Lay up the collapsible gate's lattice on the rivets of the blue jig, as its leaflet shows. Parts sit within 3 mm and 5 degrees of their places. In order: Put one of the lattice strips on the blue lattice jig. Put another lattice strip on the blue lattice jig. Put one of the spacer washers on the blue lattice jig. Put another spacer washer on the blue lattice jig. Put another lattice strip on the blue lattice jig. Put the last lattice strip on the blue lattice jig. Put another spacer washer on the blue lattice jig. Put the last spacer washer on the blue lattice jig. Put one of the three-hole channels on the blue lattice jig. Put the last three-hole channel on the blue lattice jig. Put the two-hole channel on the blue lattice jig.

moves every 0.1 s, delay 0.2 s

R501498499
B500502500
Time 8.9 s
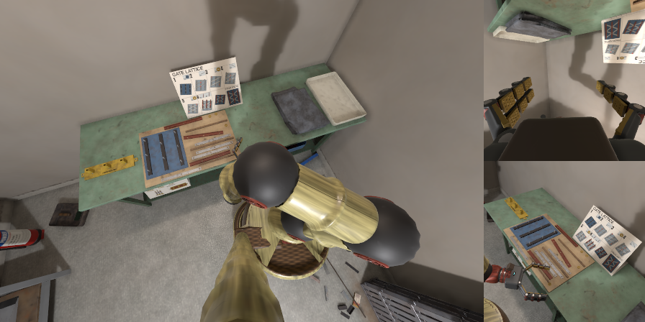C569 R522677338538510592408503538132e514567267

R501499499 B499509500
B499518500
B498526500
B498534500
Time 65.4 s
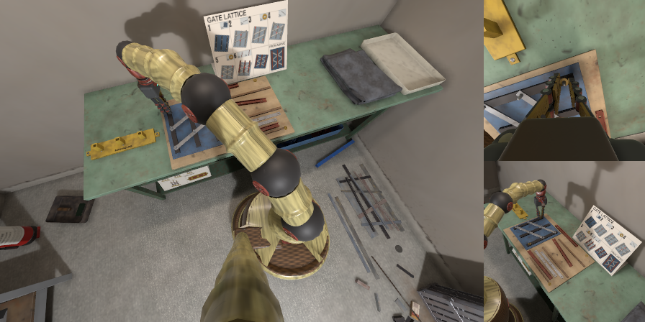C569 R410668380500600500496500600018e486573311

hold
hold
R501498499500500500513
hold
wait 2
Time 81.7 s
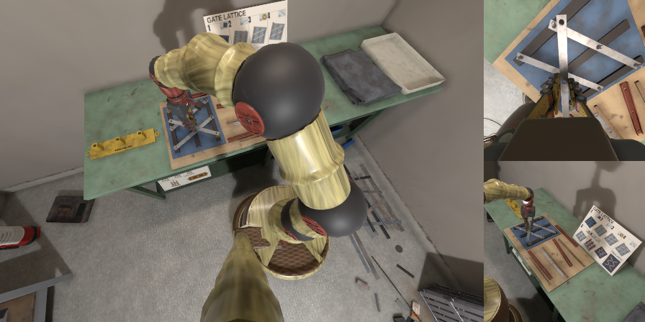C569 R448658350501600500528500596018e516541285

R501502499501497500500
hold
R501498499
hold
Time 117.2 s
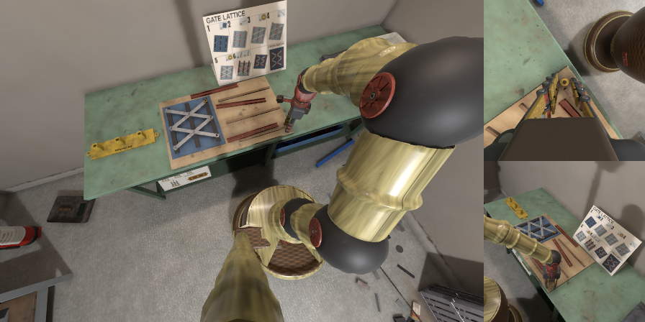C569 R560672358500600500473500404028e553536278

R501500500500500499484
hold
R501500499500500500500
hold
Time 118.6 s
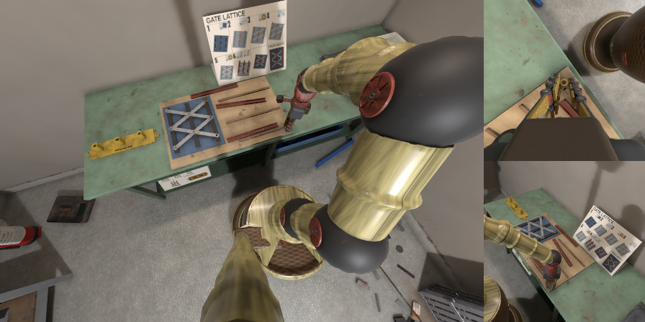C569 R560671358500600500473500404017e553535277

R487468497511486498500
R480471496512485498500
R473479495511485498500
R469485494511485499500
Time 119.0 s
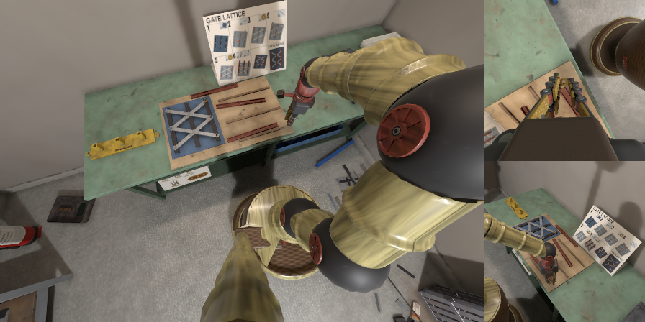C569 R557658358501599512486512402017e551532262

R466492493511485500500
R465495492511484500500
R462498491509483500500
R459499491506482500500e505505486
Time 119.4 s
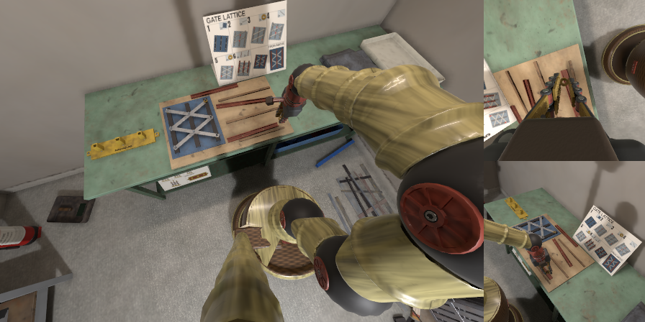C569 R545651356500596528509528404017e550531247

R457499490503482500500
R456499490501481499500
R455498490501480499500
R455500489501480499500
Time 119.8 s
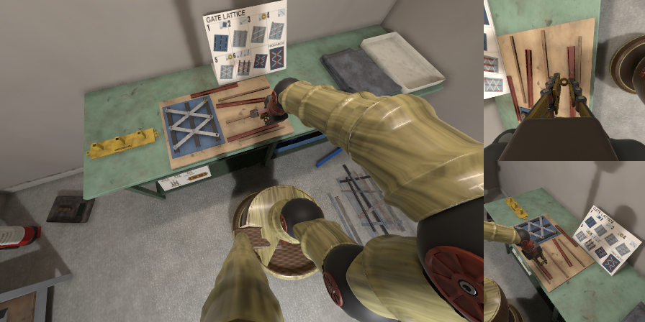C569 R528650353493593537532537413017e553532240

R455500489501481499500
R455499489501481499500
R455499490502481499500
R455499489503481500500
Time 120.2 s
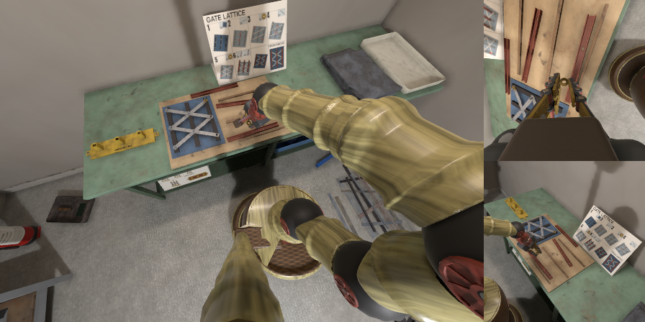C569 R509650348487592536556537426017e554532242

R455499489503480500500
R455499489503480500500
R455499490503481499500
R455499489504481499500
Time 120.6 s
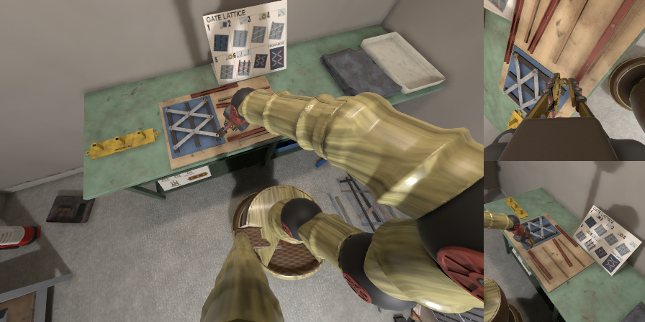C569 R490650344479591535575538446017e554531246

R455498489504481500500
R456498489504481500500
R456499489504481499500
R456499489503482497500
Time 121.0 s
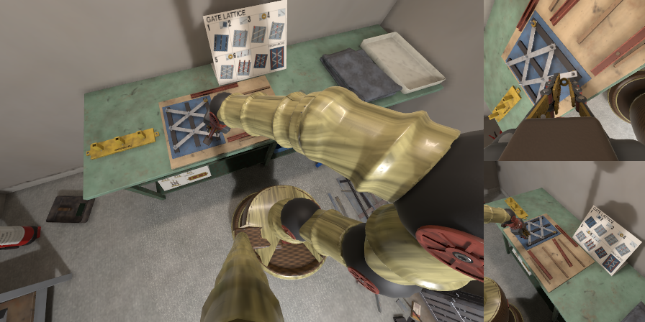C569 R471650340471590534588539471017e550532251

R458499490500483494500
R462499491497484492500
R465500491495485490500
R468501491494486489500
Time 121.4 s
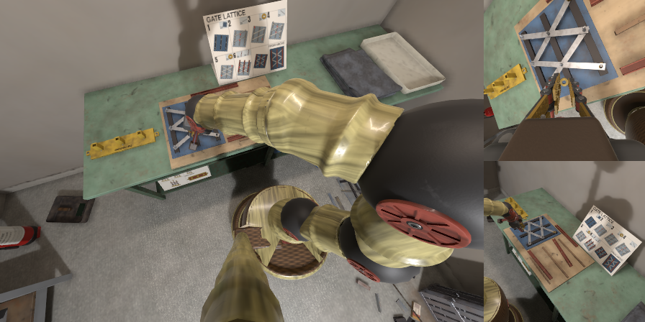C569 R453650336468590529594534496017e542532258

R470502492494486488500
R471505493494486488500
R472508493494487488500
R475512493494488489500
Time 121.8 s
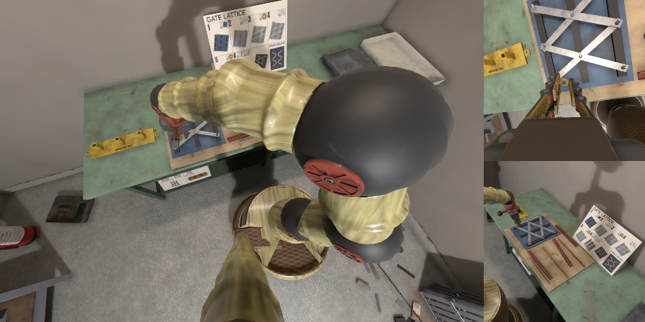C569 R439651332479596516597519515017e528534267

R482514494494489490500
R489514496495491492500
R495511498497493495500
R499508498498495497500
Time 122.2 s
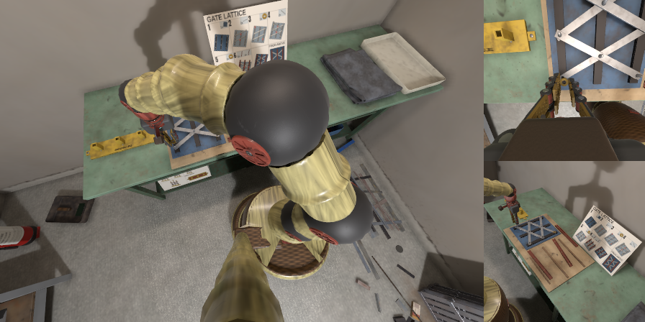C569 R429656329494600504595504532017e513539276

R501503498
R501500499
R501499500500500500500
hold
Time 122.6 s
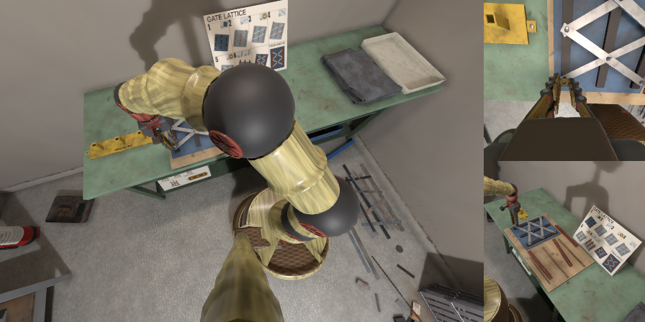C569 R427660329500600500592500539017e507542278

hold
R502500498
R503501497
R503503498
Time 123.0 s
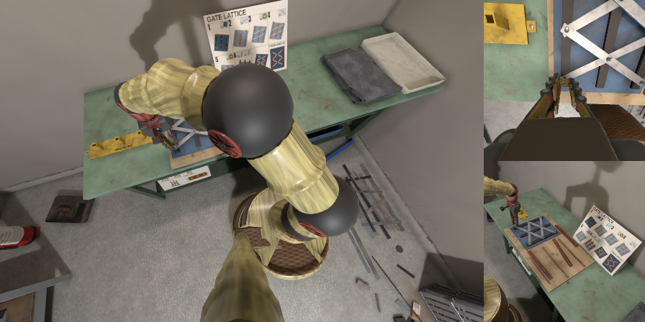C569 R427660329500600500592500539017e507543279

R502503499
R501503499
R501503499
R501503499
